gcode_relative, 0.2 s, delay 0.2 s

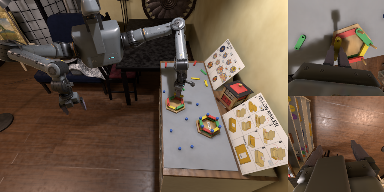R 463 -223 278, 0 0 -100, 0 -100 0, 94. L 387 509 83, 0 1 -100, 69 -73 0, 17. Base. Camera 1121 44 1011, -65 16 -75, 28 96 -4

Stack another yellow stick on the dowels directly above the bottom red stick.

T2 G91 G1 X0.2 Y-0.6 Z-10.0 A0.0 B0.0 C0.0 S0.0
